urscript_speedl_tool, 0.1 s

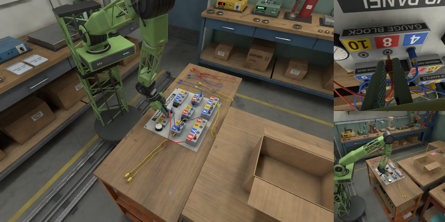R 2 829 749, 52 84 -16, 30 0 95, 13. Base. Camera 883, 0 73 68, 100 0 0

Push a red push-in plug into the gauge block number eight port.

speedl(in_tool([0.010, -0.007, 0.020, 0.00, 0.00, 0.00]), a=5)
rq_move(255)
set_base([0.000, 0.000, 0.00])
